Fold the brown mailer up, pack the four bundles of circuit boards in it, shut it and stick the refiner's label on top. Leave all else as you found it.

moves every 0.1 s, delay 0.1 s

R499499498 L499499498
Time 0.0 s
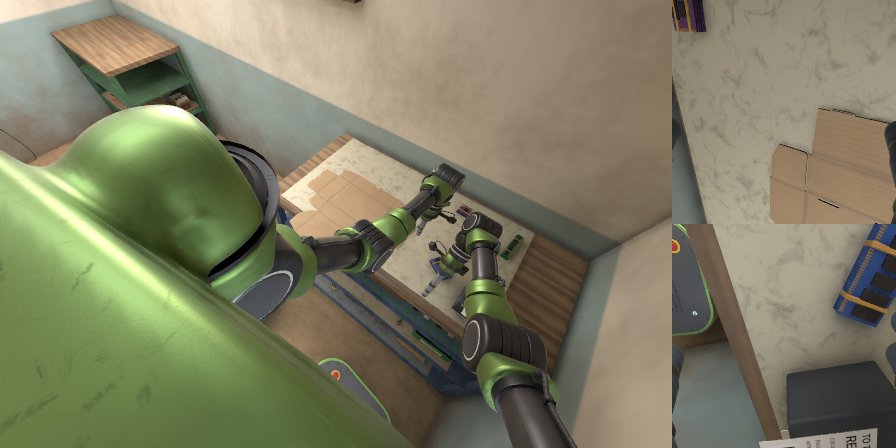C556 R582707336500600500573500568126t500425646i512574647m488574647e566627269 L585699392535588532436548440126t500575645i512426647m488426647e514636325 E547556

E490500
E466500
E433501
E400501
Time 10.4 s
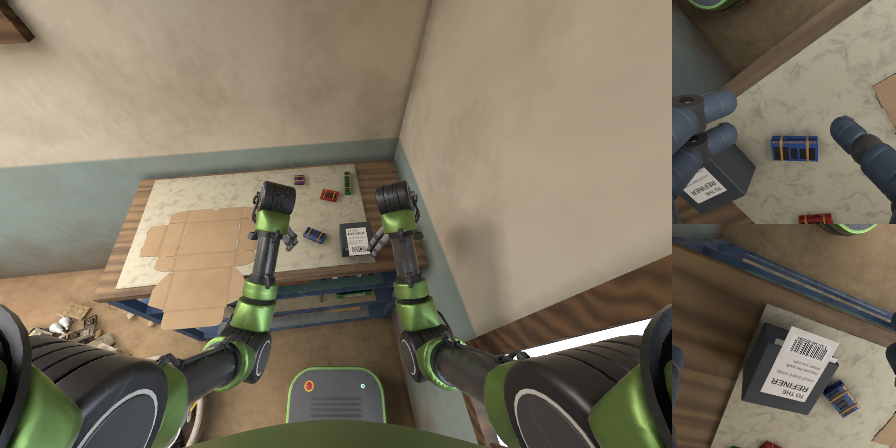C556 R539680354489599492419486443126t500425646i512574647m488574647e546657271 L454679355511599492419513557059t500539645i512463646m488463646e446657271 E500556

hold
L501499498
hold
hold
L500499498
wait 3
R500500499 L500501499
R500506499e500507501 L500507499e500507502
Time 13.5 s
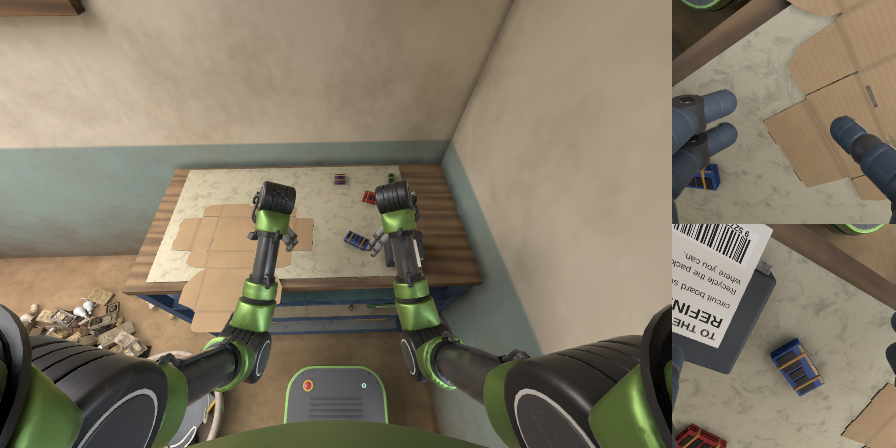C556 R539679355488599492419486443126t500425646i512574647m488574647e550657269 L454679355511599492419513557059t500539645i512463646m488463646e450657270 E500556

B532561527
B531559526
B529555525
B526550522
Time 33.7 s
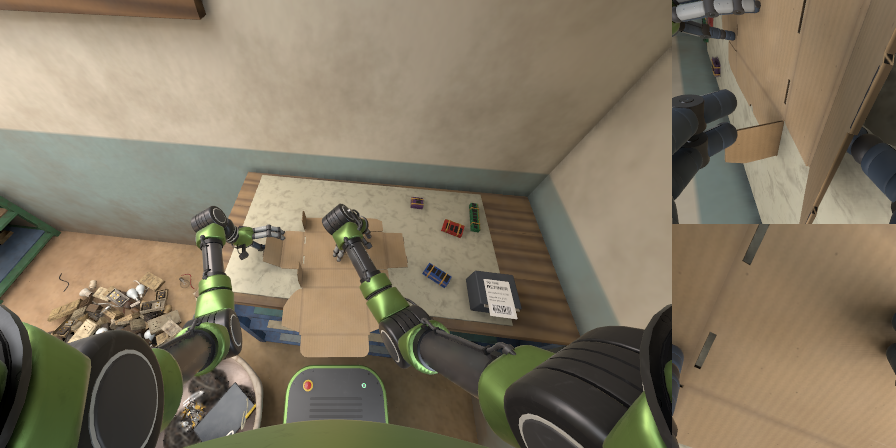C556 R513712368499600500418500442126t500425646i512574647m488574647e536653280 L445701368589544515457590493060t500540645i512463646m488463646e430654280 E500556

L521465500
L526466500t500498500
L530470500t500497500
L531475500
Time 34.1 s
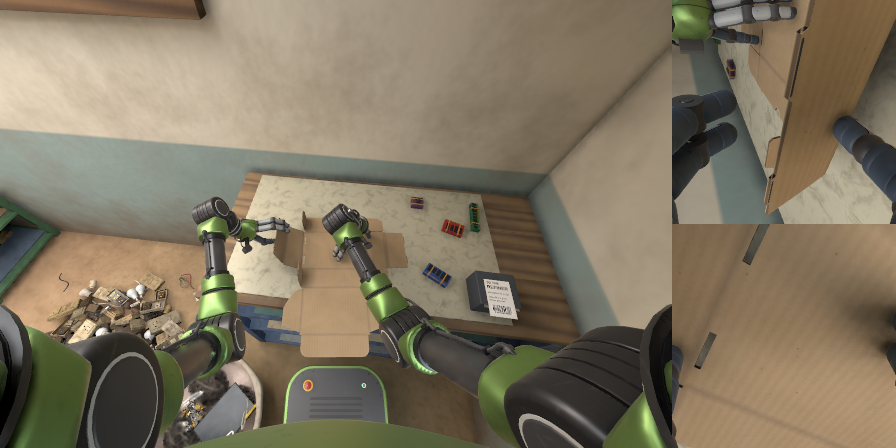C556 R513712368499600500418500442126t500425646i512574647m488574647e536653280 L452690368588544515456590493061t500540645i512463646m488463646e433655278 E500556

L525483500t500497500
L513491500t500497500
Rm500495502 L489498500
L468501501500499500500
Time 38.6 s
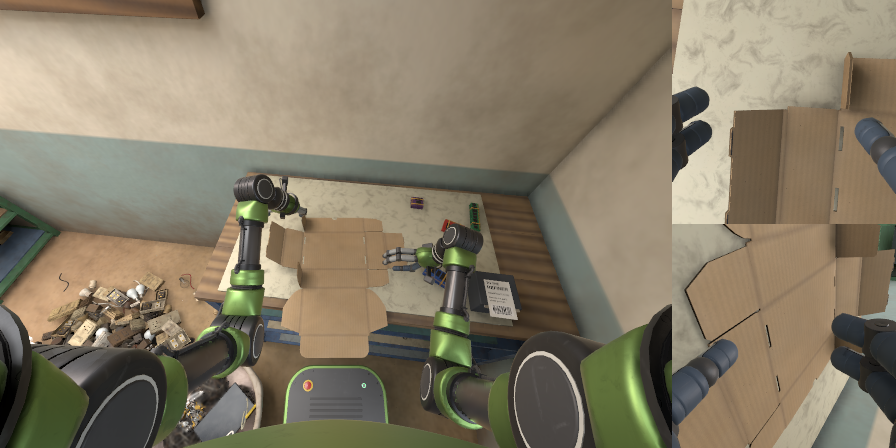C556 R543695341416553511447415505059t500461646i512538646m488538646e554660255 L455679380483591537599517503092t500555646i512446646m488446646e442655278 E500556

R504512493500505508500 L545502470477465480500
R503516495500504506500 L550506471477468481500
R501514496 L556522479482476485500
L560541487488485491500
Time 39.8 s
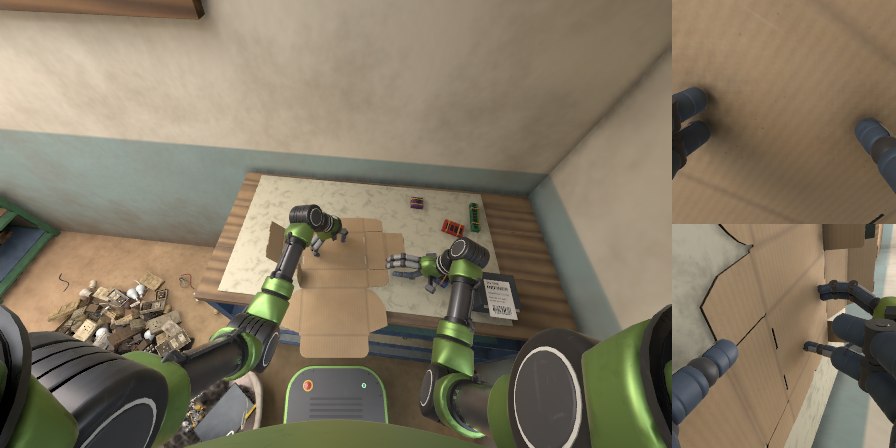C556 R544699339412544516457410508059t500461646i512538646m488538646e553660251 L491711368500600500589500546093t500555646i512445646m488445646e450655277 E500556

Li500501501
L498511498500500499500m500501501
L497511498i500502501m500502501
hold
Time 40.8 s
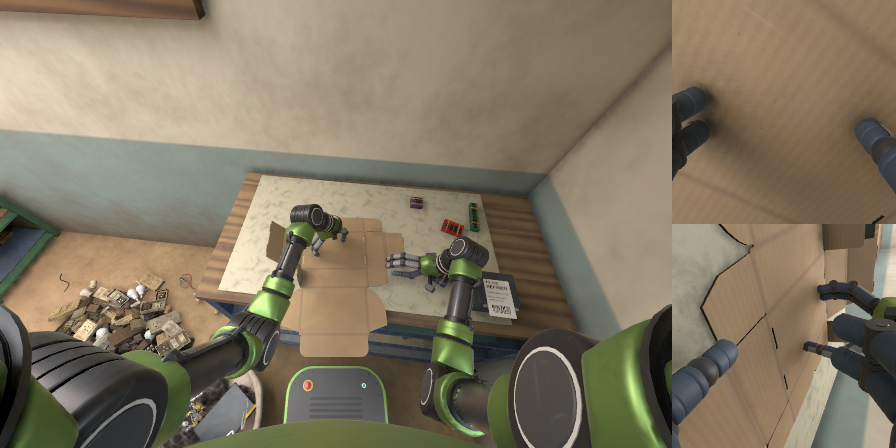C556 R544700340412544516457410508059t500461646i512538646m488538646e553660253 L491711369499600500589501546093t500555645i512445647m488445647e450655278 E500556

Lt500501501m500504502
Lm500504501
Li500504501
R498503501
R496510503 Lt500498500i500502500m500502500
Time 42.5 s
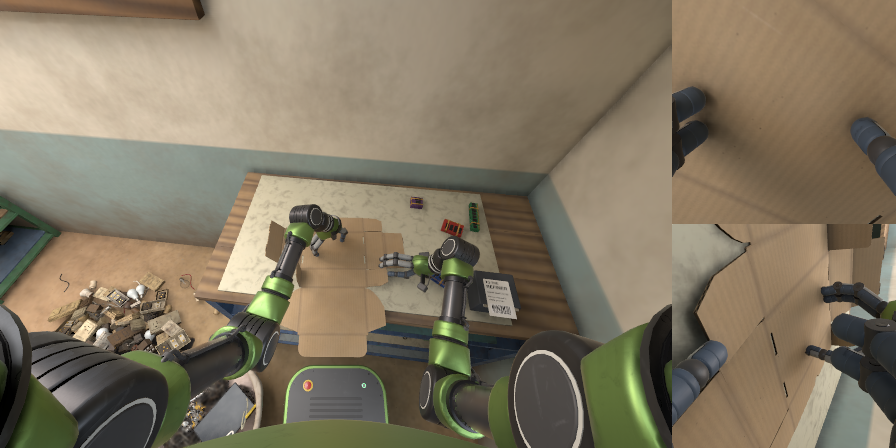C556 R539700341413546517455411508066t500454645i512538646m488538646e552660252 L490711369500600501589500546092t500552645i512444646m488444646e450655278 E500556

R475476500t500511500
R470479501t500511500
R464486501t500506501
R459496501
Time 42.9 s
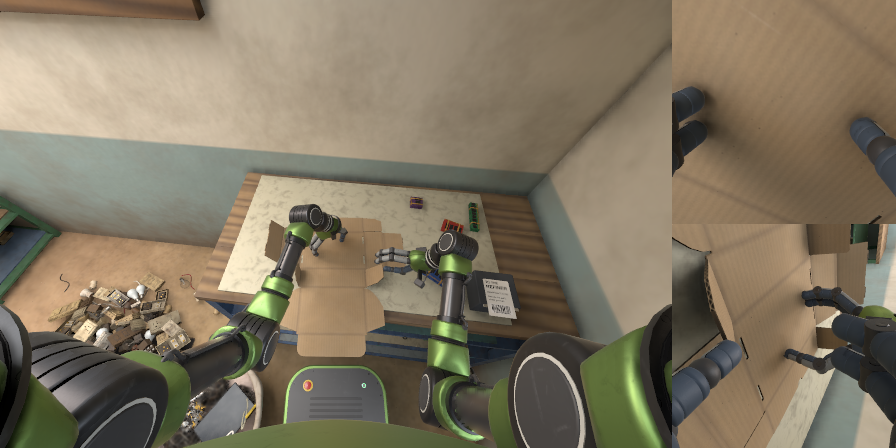C556 R533692341413546516455411508054t500467644i512538646m488538646e552660251 L490711369500600501589500545092t500552645i512443646m488443646e449655279 E500556

R456504501t500494502
R454509501t500489502
R455515501t500483503
R459521500t500480503
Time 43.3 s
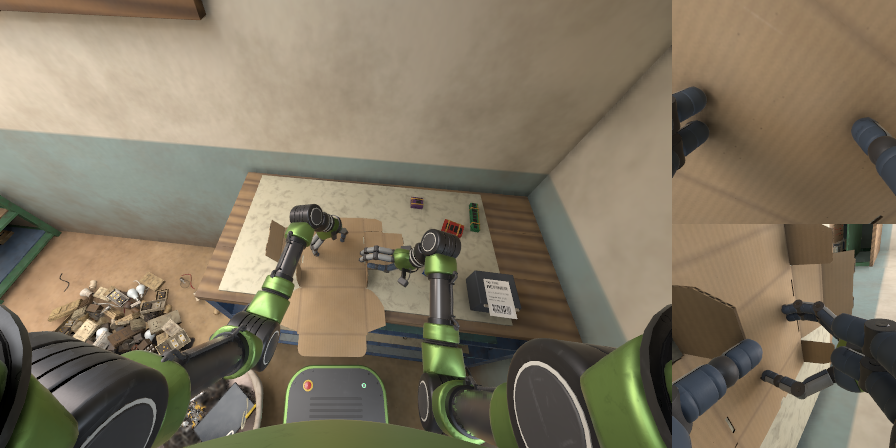C556 R521691342412544516456410508044t500476644i512538646m488538646e552661249 L491711369499600501589500545092t500553645i512444646m488444646e450655279 E500556

R466522500t500488501
R475525500t500492500
R483526500
R490526500t500499499
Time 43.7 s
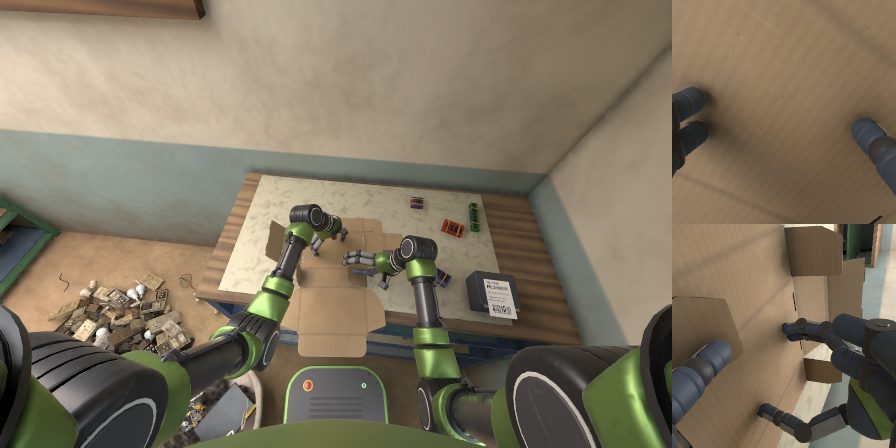C556 R509698341412544516457410508065t500456646i512538646m488538646e551661248 L491711369500600501589500545092t500553645i512444646m488444646e450655278 E500556

R495521500t500501499
Rt500497500
R498501500t500491501
R501481501t500487502
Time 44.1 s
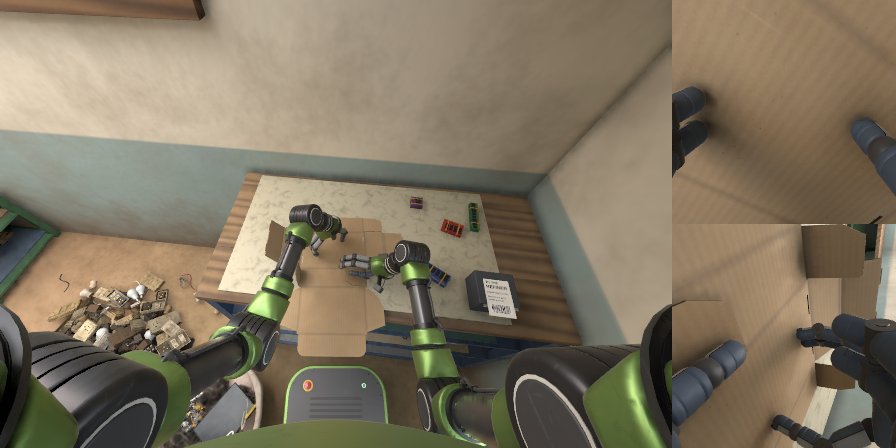C556 R507704342412544517456410508052t500468644i512538646m488538646e551661248 L490712369499600501589500545092t500552645i512444646m488444646e450655279 E500556

R510460504t500485502
R523444509t500489501
R537445523t500495501
R547460541t500504500
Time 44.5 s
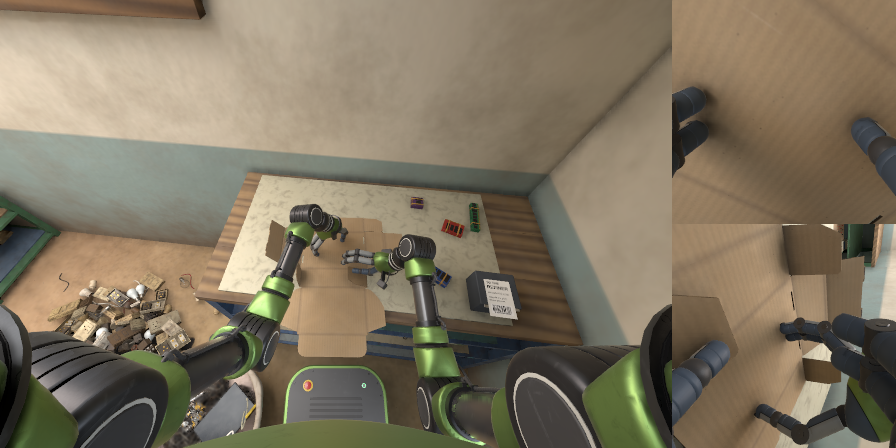C556 R510694342412544517457410508066t500455646i512538646m488538646e551661249 L491711369500600500589500545092t500553645i512444646m488444646e451655278 E500556

R550482558t500507500
R547501570t500507499
R543514575
R539521577
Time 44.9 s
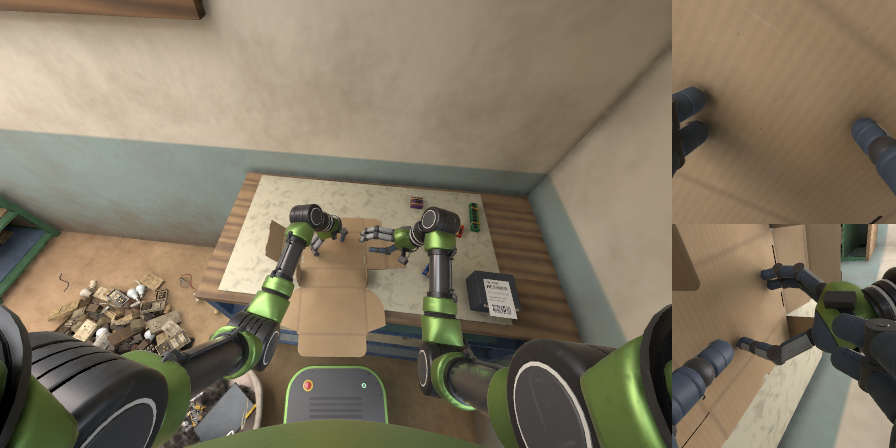C556 R525685358411544516457410508061t500459646i512538646m488538646e554658267 L491711369500600501589500545092t500553645i512444646m488444646e450655278 E500556

R536523573
R534522566
R529522553
R523525538
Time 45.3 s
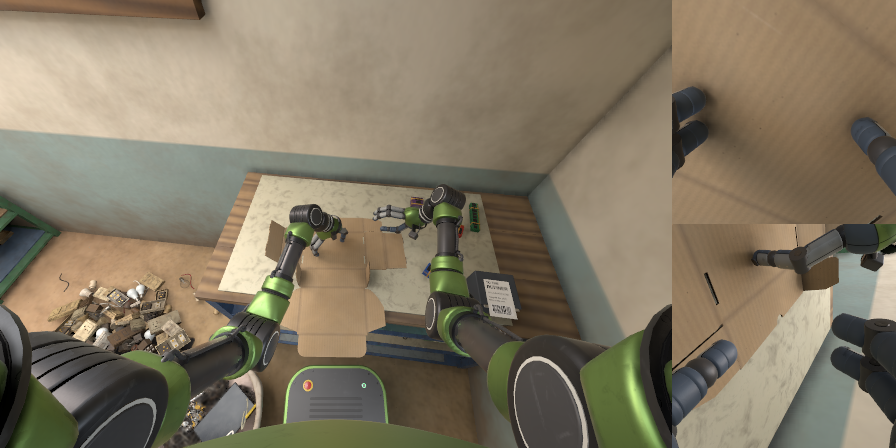C556 R537692382411543516458410508060t500461645i512538646m488538646e561649291 L491711368500600501589500545092t500552645i512444646m488444646e450655278 E500556

R514527522
R505526510
R499522503
R496518500
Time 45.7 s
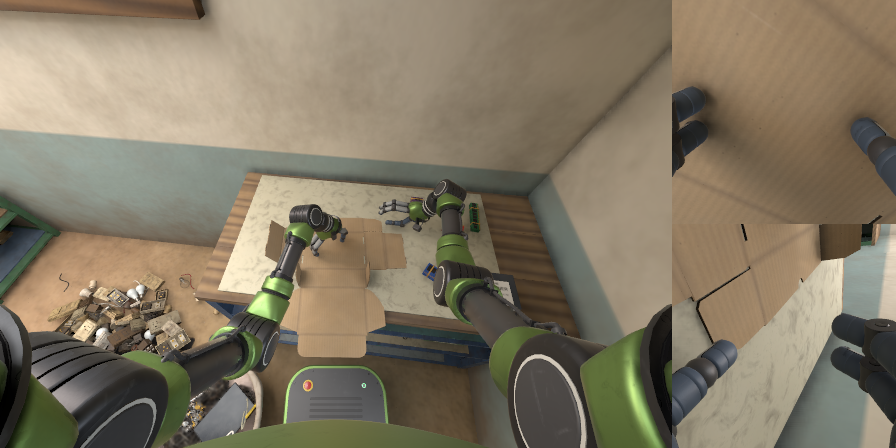C556 R543700392411543516458410508060t500461645i512538646m488538646e565640303 L491711368500600501589500545092t500552645i512444646m488444646e450655278 E500556

R493513500
R488508500
R487502500
R489499500
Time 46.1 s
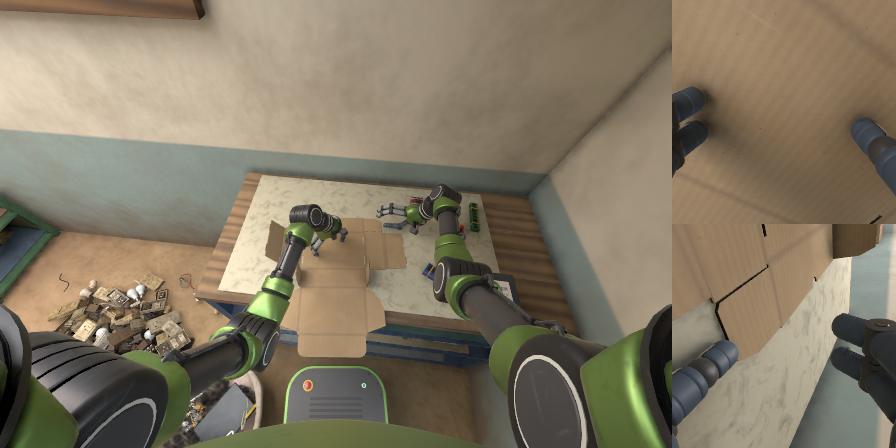C556 R542705392411544516457410508058t500462645i512538646m488538646e565639304 L491711368500600501589500545092t500552645i512444646m488444646e450655278 E500556

R492494500t500498501
R492489500
R491484499t500501501
R488479499t500504500
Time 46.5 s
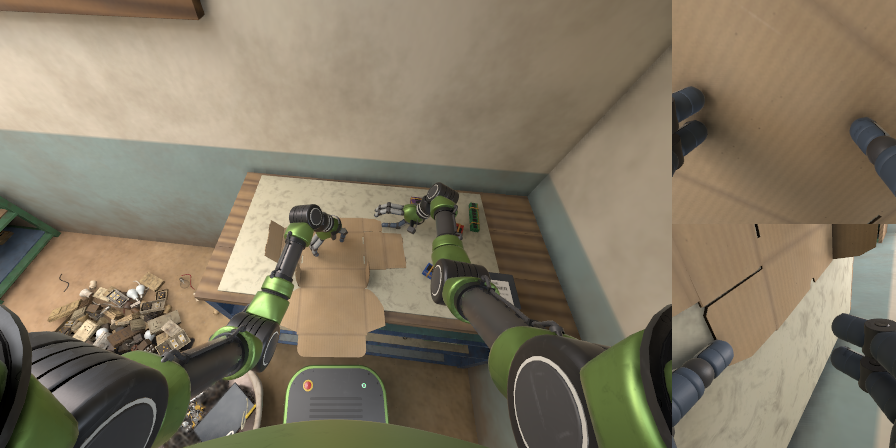C556 R540703393412545517456411508063t500457646i512538646m488538646e563640303 L490711369500600501589500546092t500552645i512443646m488443646e450655278 E500556

R485477499t500506500
R480476499t500508500
R475477499t500509500
R470480498t500509500
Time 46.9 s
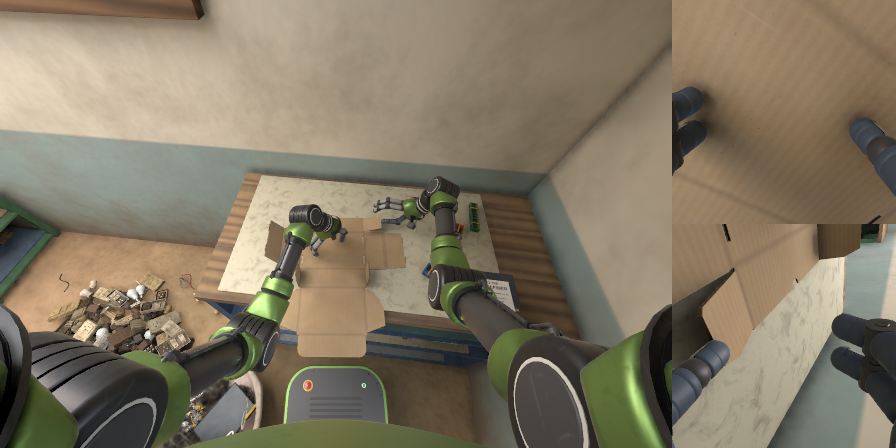C556 R538696393413546517455411508064t500457645i512538646m488538646e561642301 L490711369500600501589500546092t500551645i512443646m488443646e449655278 E500556

R464487499
R458497499t500499501
R455505500t500494502
R452510500t500489502
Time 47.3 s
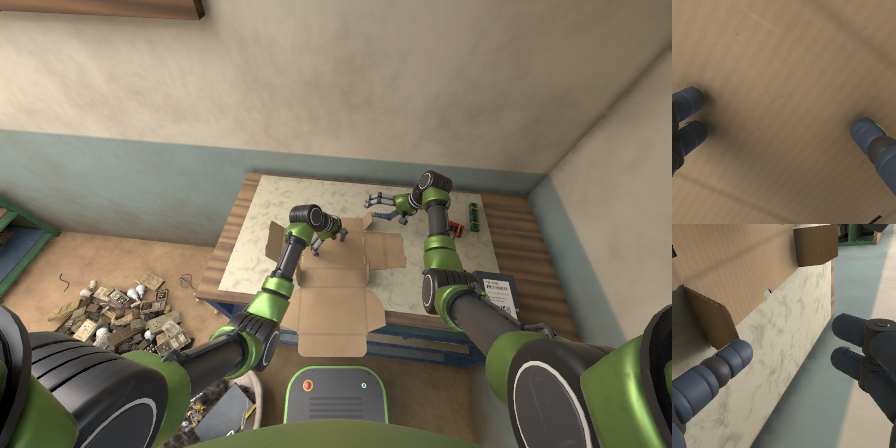C556 R529690393412545517456411508048t500473644i512538646m488538646e558644300 L491711369500600501589500546092t500552645i512444646m488443646e450655278 E500556

R454515500t500484503
R458521499t500482502
R466522500t500489500
R475525499t500493500
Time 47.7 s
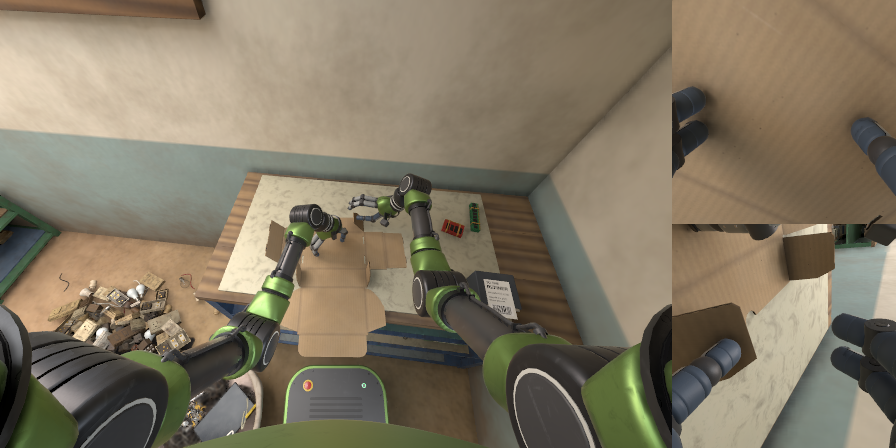C556 R514694393412544516457410508059t500461646i512538646m488538646e553644300 L491711368500600500589500546092t500552645i512444646m488444646e450655278 E500556

R483526499
R490526500t500499500
R496521500t500501500
Rt500497500
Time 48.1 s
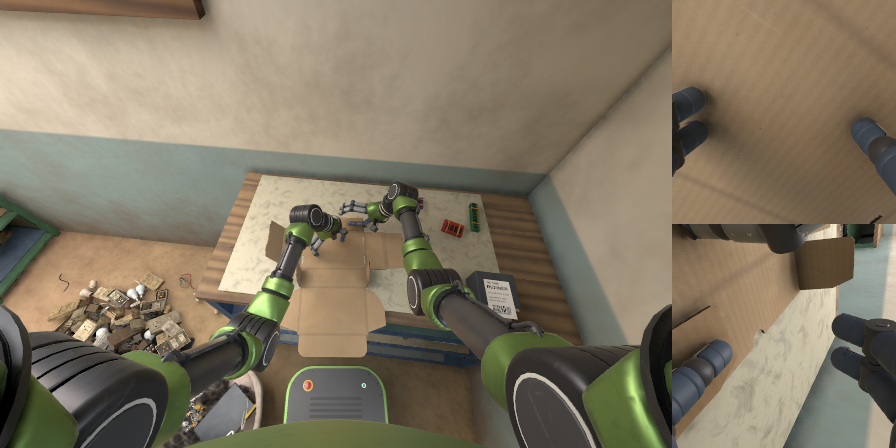C556 R507701393412544516457410508060t500460646i512538646m488538646e550643301 L491711369500600501589500546092t500552645i512444646m488444646e450655278 E500556

R497506500500501500500t500492501
R497495502500503501500t500487501
R498485511500508501500t500485502
R501478526500516501500t500486501
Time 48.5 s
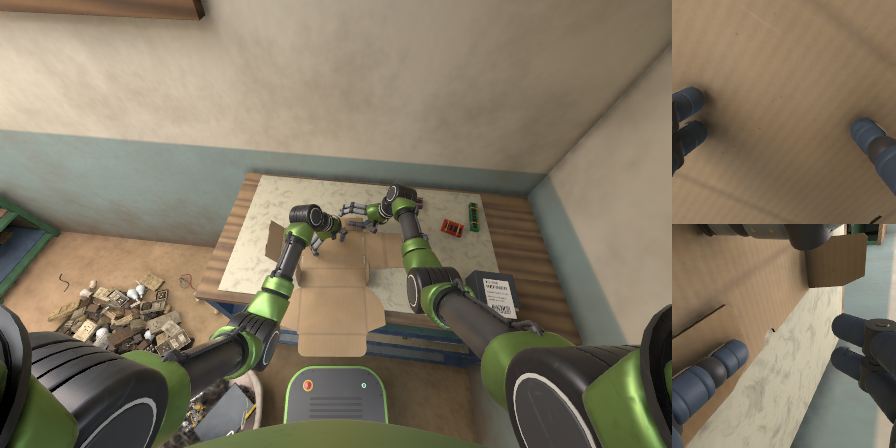C556 R508703393412545517456411509054t500467644i512538646m488538646e550643302 L491711369500600501589500546092t500552645i512444646m488443646e450655278 E500556

R508479541501522501500t500489501
R516486552501526501500t500495500
R521495546500521500500t500499500
R520500528500510500500t500504500
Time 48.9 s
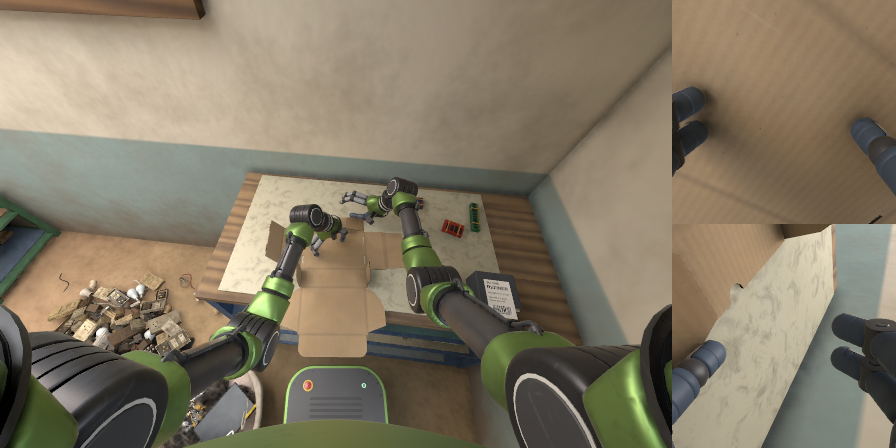C556 R510697404417544535460410517068t500453646i512538646m488538646e550642303 L491711369500600500589500546092t500552645i512444646m488444646e450655278 E500556

R515498505500500500500t500507500
R509493487500494500500t500507500
R504491481500494500500
hold
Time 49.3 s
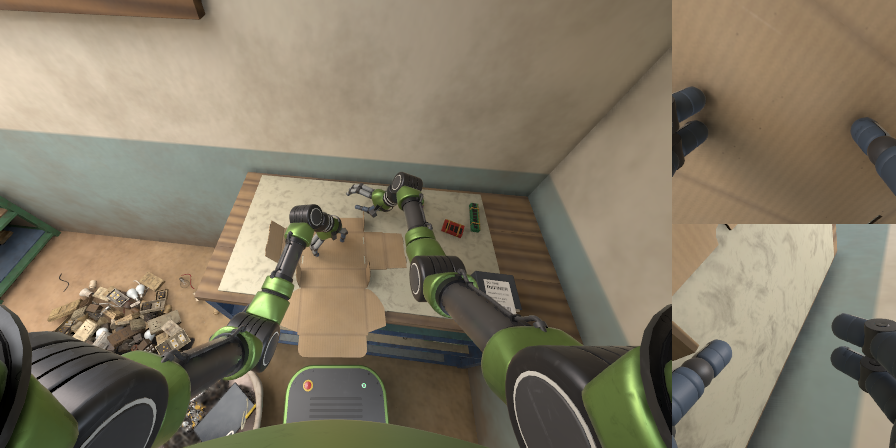C556 R515696409420544541461410520062t500458646i512538646m488538646e552639306 L491711368500600500589500546092t500552645i512444646m488444646e450655277 E500556

R500497493500498500500
Rt500501499
hold
hold
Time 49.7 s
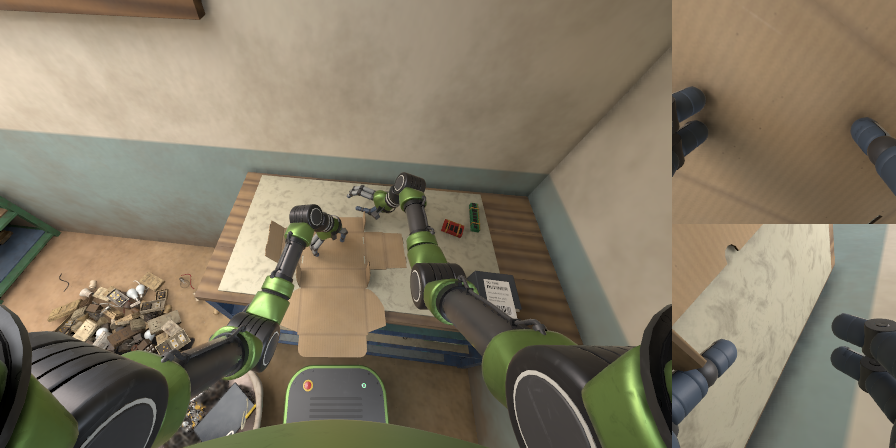C556 R515695406418544538460410518059t500461645i512538646m488538646e552642303 L491711368500600500589500546092t500552645i512444646m488444646e450655278 E500556

R499491488500494500500
R499481476500487500500
R500476463500481500500
R500478455500479500500
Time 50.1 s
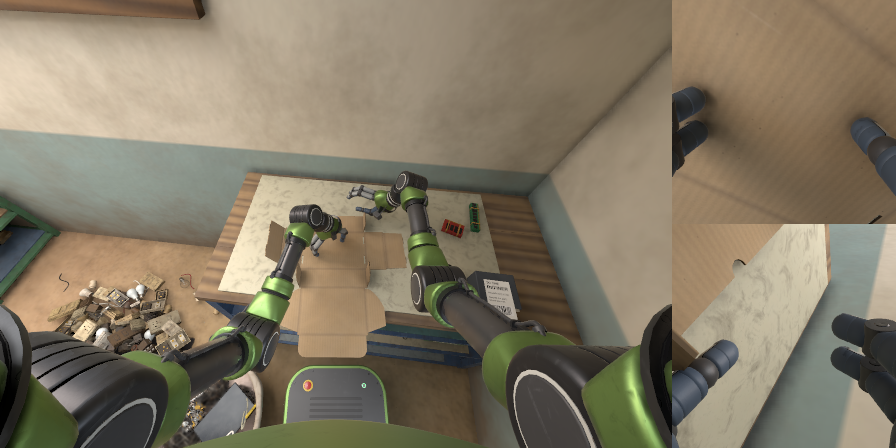C556 R515691402416544531459410514059t500462645i512538646m488538646e553642302 L491711368500600500589500546092t500552645i512444646m488444646e450655277 E500556

R500486450499484500500t500499501
R499493449
R499502451t500498501
R499509456t500497500
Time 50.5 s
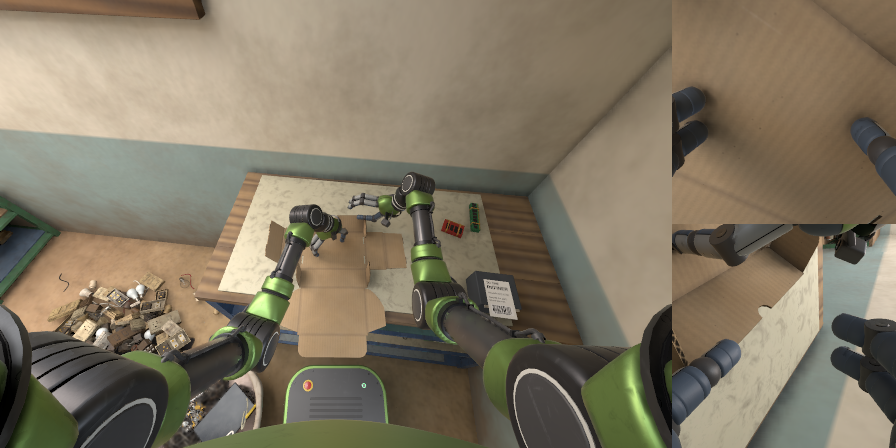C556 R515686387412544517456410507057t500463646i512538646m488538646e553648294 L491711368500600500589500546092t500552645i512444646m488444646e450655277 E500556

R499510469t500496500
R499506486t500495500
R499499512
R500493535t500495500
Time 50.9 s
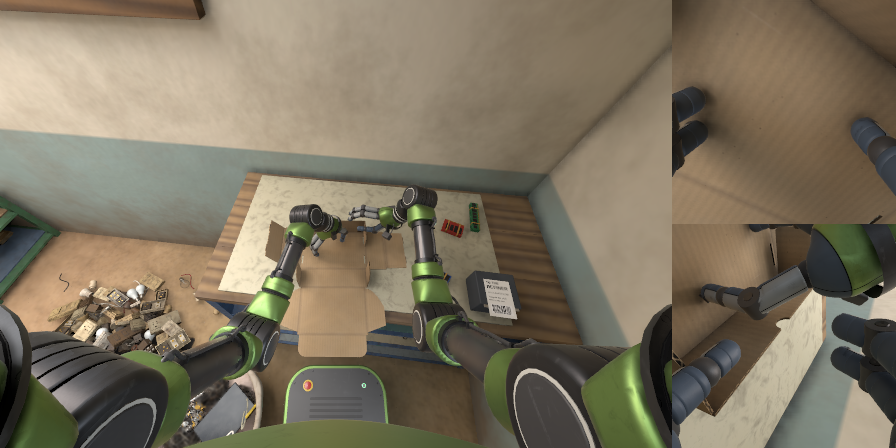C556 R515688378412544516456410508058t500463645i512538646m488538646e553653284 L491711369500600501589500546092t500552645i512444646m488444646e450655278 E500556

R500492554500503501500
R503492559500506501500t500493500
R520485541500509501500
R541477517500511500500t500497500
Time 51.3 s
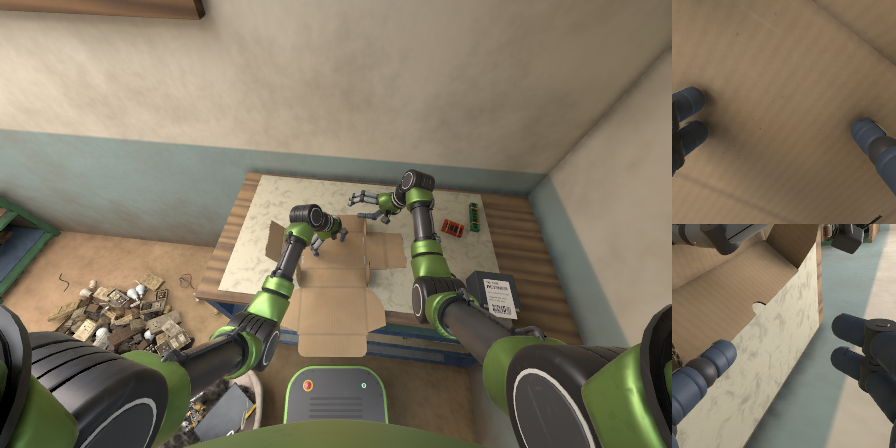C556 R516685393412544519457410509061t500459645i512538646m488538646e553646296 L491711369500600500589500546092t500552645i512444646m488444646e450655278 E500556

R558482491t500502500
R564494474500503500500t500503500
R564507465500498500500
R561516461500496500500
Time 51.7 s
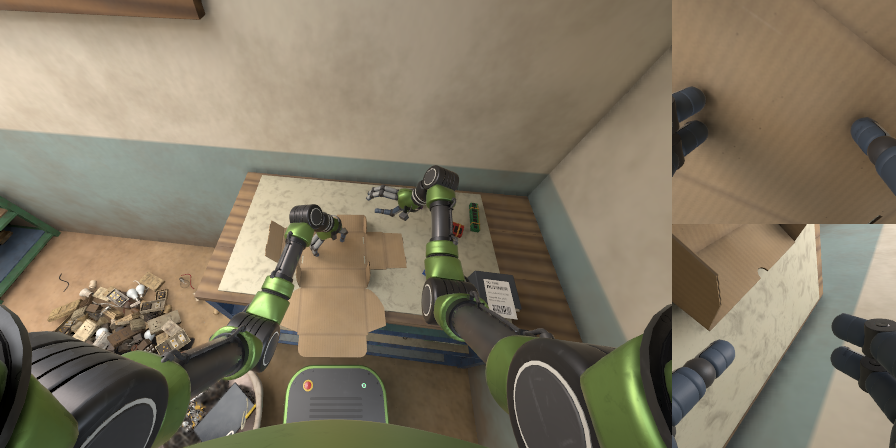C556 R533680391414544526458410513061t500460645i512538646m488538646e558647295 L491711369500600501589500546092t500552645i512444646m488444646e450655278 E500556

R557523458500494500500t500501500
R553527457500494500500
R546529459500494500500
R538530463500495500500
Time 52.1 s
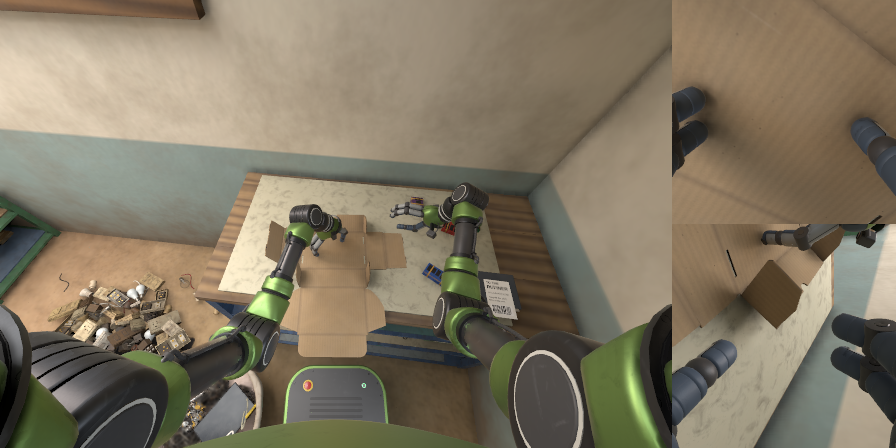C556 R552688377413544521457410510060t500461645i512538646m488538646e564650287 L491711369500600501589500546092t500552645i512444646m488444646e450655278 E500556

R527531472500496500500
R517531480500497500500
R507529489
R500525495
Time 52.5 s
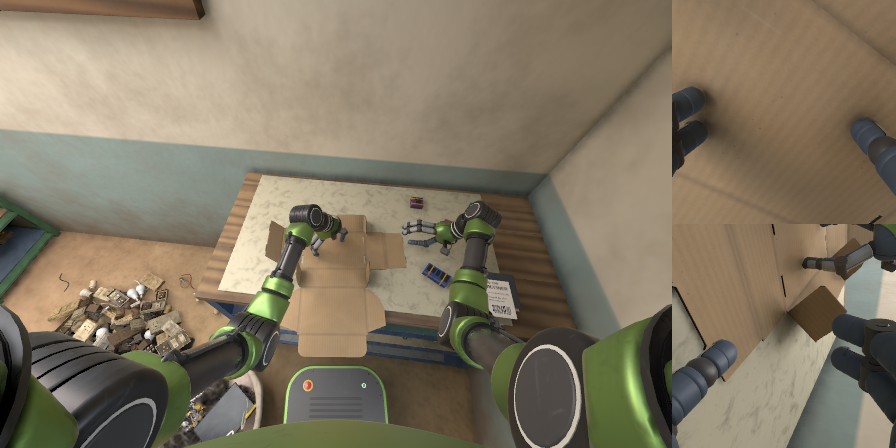C556 R561698368411543517457410508060t500461645i512538646m488538646e567652282 L491711369500600501589500546092t500552645i512444646m488443646e450655278 E500556

R497520499
R494516500
R490510500
R487505500
